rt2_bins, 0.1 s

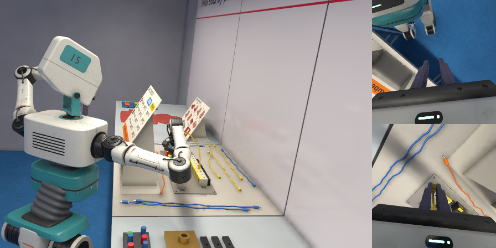R 316 -434 105, 15 -6 -99, 38 93 0, 13. L 319 141 262, -5 0 -100, 7 100 0, 32. Base. Camera -1083 -950 752, 91 33 -25, 36 -93 11

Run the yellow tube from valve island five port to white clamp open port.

0 133 128 134 127 120 140 254 128 128 128 128 128 128 192 128 128 128
